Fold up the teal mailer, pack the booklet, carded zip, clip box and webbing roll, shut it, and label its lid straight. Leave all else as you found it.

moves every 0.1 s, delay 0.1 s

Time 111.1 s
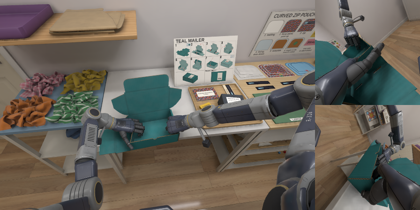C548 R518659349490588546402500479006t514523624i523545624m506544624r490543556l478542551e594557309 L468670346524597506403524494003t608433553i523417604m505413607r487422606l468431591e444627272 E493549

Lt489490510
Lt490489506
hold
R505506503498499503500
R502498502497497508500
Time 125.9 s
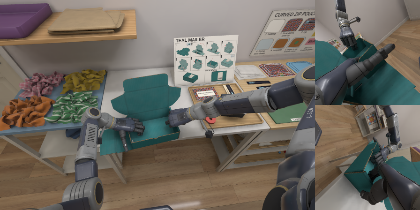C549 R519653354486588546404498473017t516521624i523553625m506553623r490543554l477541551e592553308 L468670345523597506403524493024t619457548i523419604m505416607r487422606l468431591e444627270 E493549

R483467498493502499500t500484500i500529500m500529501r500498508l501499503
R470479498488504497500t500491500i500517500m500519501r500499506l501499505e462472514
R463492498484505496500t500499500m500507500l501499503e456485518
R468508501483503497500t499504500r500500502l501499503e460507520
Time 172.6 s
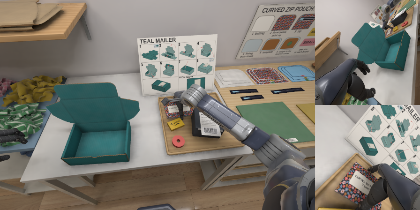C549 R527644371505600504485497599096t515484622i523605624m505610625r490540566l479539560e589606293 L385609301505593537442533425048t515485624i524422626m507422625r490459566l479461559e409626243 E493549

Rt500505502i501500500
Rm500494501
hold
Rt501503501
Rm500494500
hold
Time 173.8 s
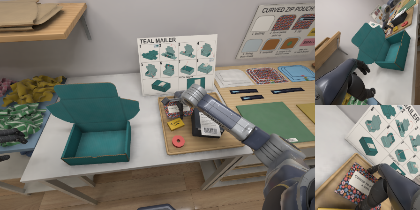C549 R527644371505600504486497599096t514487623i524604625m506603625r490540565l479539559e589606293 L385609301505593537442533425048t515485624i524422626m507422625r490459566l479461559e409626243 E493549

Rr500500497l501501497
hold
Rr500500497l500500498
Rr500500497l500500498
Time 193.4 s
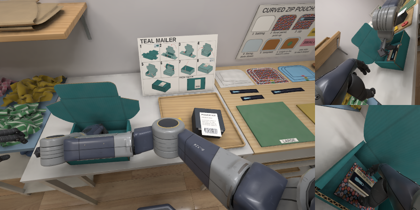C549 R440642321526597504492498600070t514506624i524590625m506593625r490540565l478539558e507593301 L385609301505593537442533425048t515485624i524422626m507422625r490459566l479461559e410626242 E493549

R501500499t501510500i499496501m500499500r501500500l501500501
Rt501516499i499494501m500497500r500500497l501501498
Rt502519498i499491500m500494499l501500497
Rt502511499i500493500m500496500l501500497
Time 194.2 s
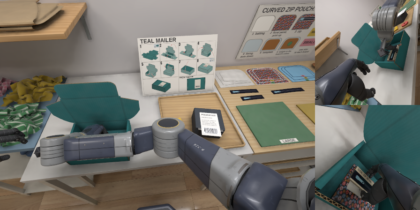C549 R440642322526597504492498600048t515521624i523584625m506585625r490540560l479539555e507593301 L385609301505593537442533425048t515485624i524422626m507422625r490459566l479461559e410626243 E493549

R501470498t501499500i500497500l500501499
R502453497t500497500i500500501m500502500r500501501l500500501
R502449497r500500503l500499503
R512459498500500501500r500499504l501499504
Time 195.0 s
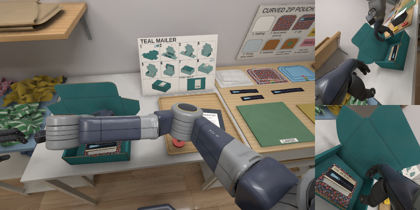C549 R456619321518598504488498599060t515510624i524585625m506585625r490540566l479539559e520588311 L385609301505593537442533425048t515485624i524422626m507422625r490459566l479461559e410626242 E493549

R560498502498495506500e566520506
R560498502498495507500e569519498
R560498502498495507500e571518490
R559498505497495506500e571517481
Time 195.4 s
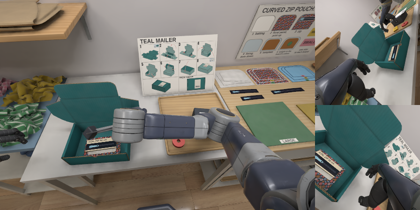C549 R482618322507600503480499598064t515507624i524586625m506586625r490540566l479539560e549597313 L385609301505593537442533425048t515485624i524422626m507422625r490459566l479461559e409626242 E493549

R556499510498494505500e569514472
R551502519499493503500e564511466
R544505531500491501500e554506466
R540508539501490500500e543502468
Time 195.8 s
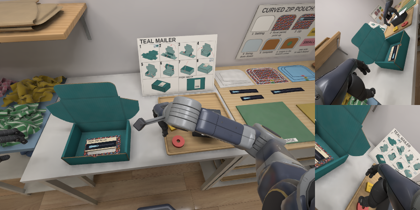C549 R505618329500600501470500595064t515507624i524586625m506586625r490540566l479539560e579604301 L385609301505593538442533425048t515485624i524422626m507422625r490459566l479461559e409626243 E493549

R539509543502490499500e534499472
R532507536502492500500e523498480
R517503518501496500500
R505500504
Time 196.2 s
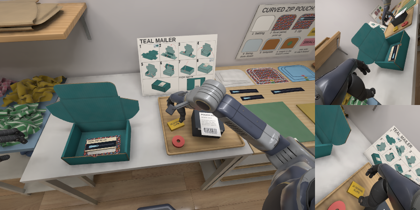C549 R520621345500600502458498591064t515507624i524586625m506586625r490540566l479539560e594603289 L385609301505593537442533425048t515485624i524422626m507422625r490459566l479461559e409626242 E493549

hold
hold
hold
R500521499t500502500i500498500m500498500
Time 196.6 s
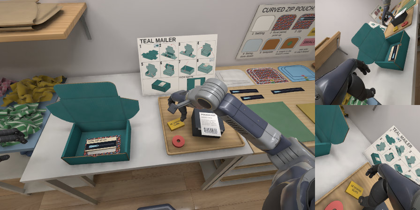C549 R520621346501600503457498590064t515507624i524586625m506586625r490540566l479539560e595603288 L385609301505593537442533425048t515485624i524422626m507422625r490459566l479461559e409626243 E493549

R501541500500501500500
R501542500500502500500
R501534500e498514482
R501525499e499508487
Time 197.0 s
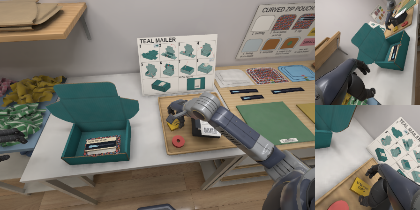C549 R520637346501600502459498591061t515509624i524584625m506585625r490540566l479539560e594610281 L385609301505593537442533425048t515485624i524422626m507422625r490459566l479461559e409626242 E493549

R501516499501500500500e499506491
R500508499
hold
hold
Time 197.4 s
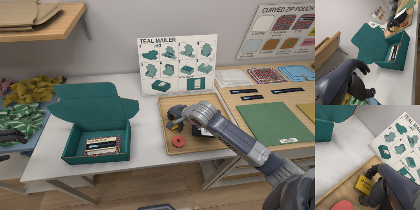C549 R520643346501600503459498591060t514509624i524584625m506585625r490540566l479539560e593613277 L385609301505593537442533425048t515485624i524422626m507422625r490459566l479461559e409626243 E493549

Rt501505500i500495500m500496500
Rt501506500m500495500
Ri500495500m500495500
Rt500505500i500495500m500495500
Rt500504500i500495500m500495500
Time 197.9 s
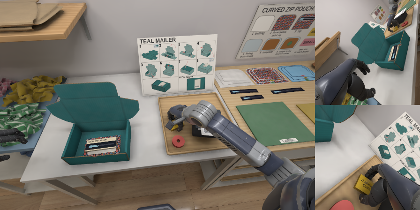C549 R520643346501600503459498591051t515513624i524579625m506579625r490540566l479539560e593613277 L385609301505593537442533425048t515485624i524422626m507422625r490459566l479461559e409626243 E493549

Rt500504500i500495500m500495500
Rt500504500i500496500m500496500
Rt500504500i500496500m500496500
Rt500499500i500501500m500495500
Rt500504500i500499500m500499500r500500499
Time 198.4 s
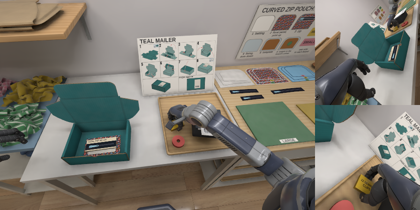C549 R520643346501600503459498591043t515516624i524573625m506573625r490540566l479539560e593613277 L385609301505593537442533425048t515485624i524422626m507422625r490459566l479461559e409626243 E493549

Rt501511499i500496500m500497499r500500497l500501498
Rt501519497i499492499m500494498l501500497
Rr500500497l501500497
R501500500t501519497i499490498m500491498r500500497l501500498
Rt501518497m500491497r500500497l500500498
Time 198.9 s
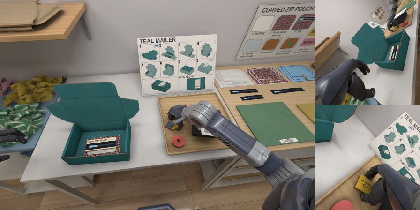C549 R520643346501600503459498591040t515518624i523573626m506573625r490540563l479539557e593613277 L385609301505593537442533425048t515485624i524422626m507422625r490459566l479461559e409626243 E493549

Rr500500497l500500498
Rr500500497l500500498
hold
R501499499i499491498r500501498l500501498
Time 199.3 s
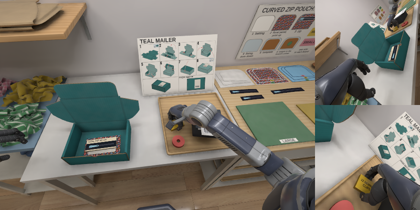C549 R520643346501600503459498591040t515517624i524572625m506572625r491540559l479539554e593613277 L385609301505593537442533425048t515485624i524422626m507422625r490459566l479461559e409626243 E493549

R501496499
R500492499
R500490499r499501499l500501499
R500488499
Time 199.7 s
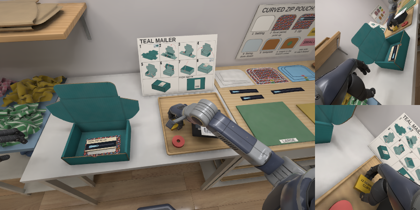C549 R520641346501600503459498591040t515517624i524572625m506572625r491541558l479540552e593613278 L385609301505593537442533425048t515485624i524422626m507422625r490459566l479461559e409626242 E493549

R500475499
R500461500r500501499l500501499e503482522
R501455500e504477525
R501458499e502478523
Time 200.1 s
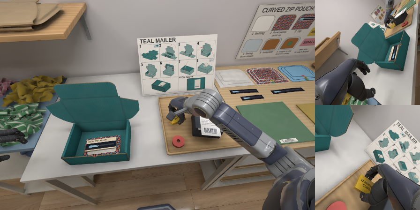C549 R520628346501600503459498591040t515517624i524572625m506572625r490542557l478542551e594608283 L385609301505593537442533425048t515485624i524422626m507422625r490459566l479461559e409626242 E493549

R500474498
hold
hold
hold
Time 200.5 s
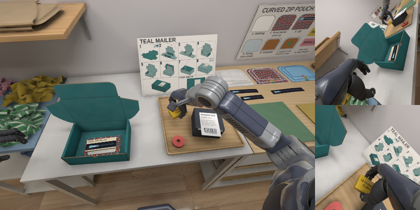C549 R520619346501600503459498591040t515517624i524572625m506572625r490542556l478542551e595602290 L385609301505593537442533425048t515485624i524422626m507422625r490459566l479461559e409626242 E493549

hold
R483498481500507500500
R466497462500513500500
R460497455500514500500
R459497457500514500500
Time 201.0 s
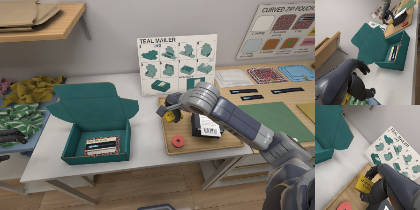C549 R513618338501600503468498595040t515517624i524572625m506572625r490542556l478542551e589604294 L385609301505593537442533425048t515485624i524422626m507422625r490459566l479461559e409626242 E493549

R454498468500511500500e443495533
R449500480500507500500e439491529
R445500489500505500500e438490522
R443500493500503500500e439489514
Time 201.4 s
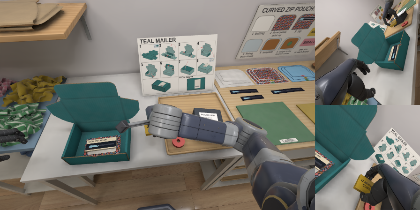C549 R492618324501600503484497599040t515517624i524572625m506572625r490542556l478542551e565602308 L385609301505593537442533425048t515485624i524422626m507422625r490459566l479461559e409626243 E493549

R442500494500502500500e442488508
R442500494e444487503
R442501494500502501500e446487498
R443501495500502501500e448485493
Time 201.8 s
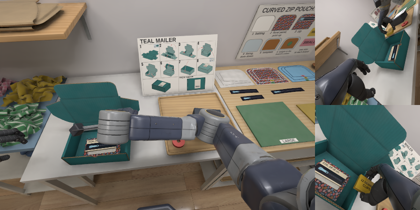C549 R466618322502600502489498599040t515517624i524572625m506572625r490542556l478542551e539597312 L385609301505593537442533425048t515485624i524422626m507422625r490459566l479461559e409626242 E493549

R443500495500502501500e449483489
R444501495e451483485
R453507496501501501500e461489483
R465514498501501501500e472494484
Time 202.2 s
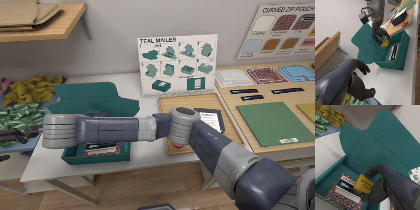C549 R440619320502600502492498600040t515517624i524572625m506572625r490542556l478542551e515589308 L385609301505593537442533425048t515485624i524422626m507422625r490459566l479461559e409626242 E493549

R481524501e488504489
R495532502e500512494
R502531502
R503525502
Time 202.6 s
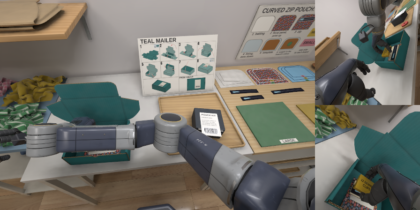C549 R430629320502600502493498600040t515517624i524572625m506572625r490542556l478542551e508591303 L385610301505593537442533425048t515485624i524422626m507422625r490459566l479461559e410626243 E493549

R501519500
R501514500
R501508499
hold
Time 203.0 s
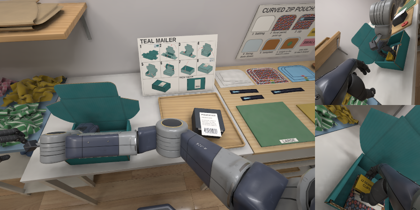C549 R430639321502600503493498600040t515517624i524572625m506572625r490542556l478542551e510595301 L385609301505593537442533425048t515485624i524422626m507422625r490459566l479461559e410626242 E493549

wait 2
Rt501510499i500496499m500496499
Rt499500500i500499500m500499500
Rt500499500i500501500m500501500
Rt500498500i500503500m500503500
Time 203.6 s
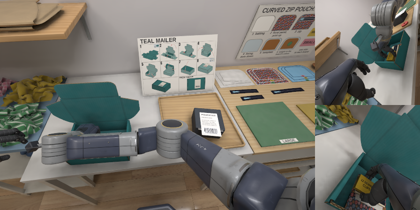C549 R430639321501600503493498600041t515517624i524573625m507573625r490542556l478542551e510595301 L385609301505593537442533425048t515485624i524422626m507422625r490459566l479461559e410626242 E493549

Rt500497500i500504500m500504500
Rt500493500i500509500m500508500r500499502l500499501
Rt500489500i500513500m500513500r500497503l501498505
Rt500492500r500499506l500499503
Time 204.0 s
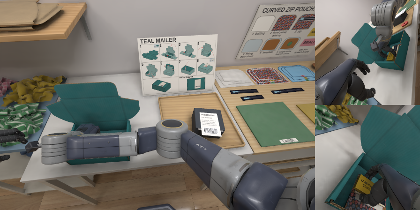C549 R430639321501600503493498600050t515512625i524578625m507578625r490542557l478542551e510595301 L385609301505593537442533425048t515485624i524422626m507422625r490459566l479461559e410626242 E493549

Rr500500504l501498504
Rr500499503l501498503
Rr500500502
Rr500500502l500500502
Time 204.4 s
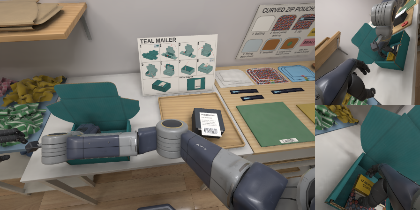C549 R430639321501600503493498600069t515505625i524588625m507588625r490540562l479539556e510595301 L385609301505593537442533425048t515485624i524422626m507422625r490459566l479461559e410626242 E493549

Rr500500502
R501498500r500500502l500500501
R501486499l500500501
R502466498l500500501
R506455497e498482509
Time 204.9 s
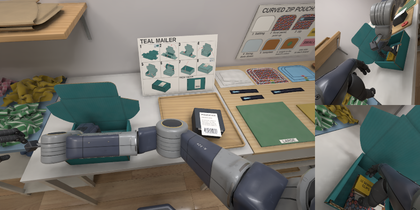C549 R430637321501600503493498600069t515504625i524588625m507588625r490540565l479539559e510594301 L385609301505593537442533425048t515485624i524422626m507422625r490459566l479461559e410626242 E493549

R513458497500499500500e504484512
R527470499499496500500r500500501e520496516
R546486502499492500500e541510519
R559495503499491500500e554517518
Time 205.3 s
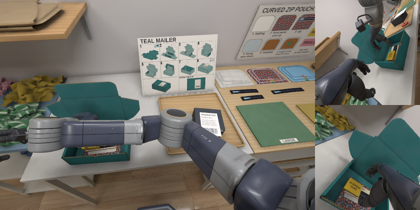C549 R436619320501600502490498600069t515504625i524588625m507589625r490540566l478539559e514589307 L385609301505593537442533425048t515485624i524422626m507422625r490459566l479461559e410626243 E493549

R562498503499491500500e559518513
R561498503499490499500e560516507
R560498502499490499500e562515501
R560499502499490500500e563514494
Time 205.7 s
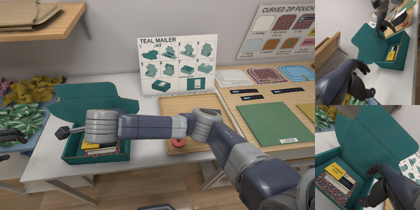C549 R462618321500600502476498597069t515504625i524588625m507589625r490540566l478539559e539597312 L385609301505593537442533425048t515485624i524422626m507422625r490459566l479461559e409626242 E493549

R561499502499490500500e566513487
R561498502499490500500e566512479
R560498502499490499500e564511471
R557501502500487499500e563510461
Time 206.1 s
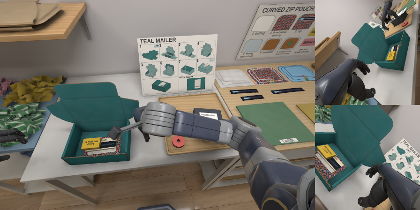C549 R489617322499600501461499592069t515504625i524588625m507589625r490540566l478539559e569603306 L385609301505593537442533425048t515485624i524422626m507422625r490459566l479461559e409626242 E493549

R551506502500481499500e560511451
R547509502501477500500e553508443
R546509502502475500500
R536507501502481500500
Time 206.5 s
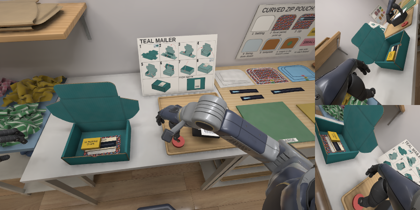C549 R512619323500600501437499578069t515504625i524588625m507589625r490540566l478539559e594607285 L385609301505593537442533425048t515485624i524422626m507422625r490459566l479461559e409626242 E493549

R517503500501492500500
hold
hold
hold
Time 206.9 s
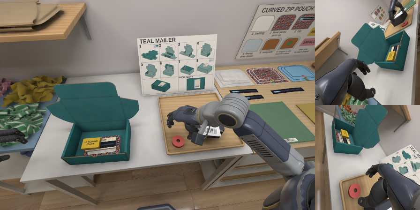C549 R521621324499600503425497566069t515504625i524588625m507589625r490540566l478539559e601608273 L385609301505593537442533425048t515485624i524422626m507422625r490459566l479461559e409626243 E493549

R501499499500500500500
R501503499
R501521500
R501538501
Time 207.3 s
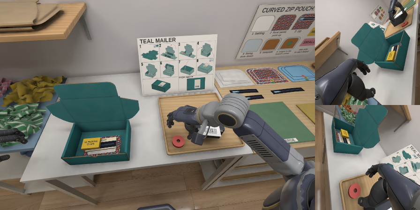C549 R521622324499600503425497566069t515504625i524588625m507589625r490540566l478539559e601608272 L385609301505593537442533425048t515485624i524422626m507422625r490459566l479461559e409626243 E493549

R501541500e495515473
R500535499
R500525499
R501516499
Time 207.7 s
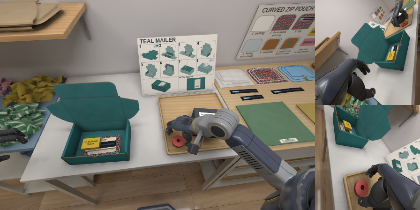C549 R521638324499600503425498566069t515504625i524588625m507589625r490540566l478539559e599615261 L385609301505593537442533425048t515485624i524422626m507422625r490459566l479461559e409626243 E493549

R501507499
hold
R500500499
hold
Rt501504500i500496500m500496500
